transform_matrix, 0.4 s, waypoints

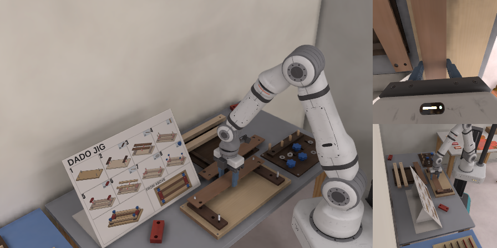R 350 -277 906, 1 0 -100, -54 84 0, 56. Base. Camera 665 849 1922, -12 -83 -55, -98 17 -4
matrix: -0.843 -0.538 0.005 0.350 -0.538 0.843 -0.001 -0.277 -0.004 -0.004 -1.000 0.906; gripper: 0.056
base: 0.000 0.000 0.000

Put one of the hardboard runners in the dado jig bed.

matrix: -0.849 -0.529 0.009 0.350 -0.529 0.849 0.000 -0.277 -0.008 -0.005 -1.000 0.896; gripper: 0.046
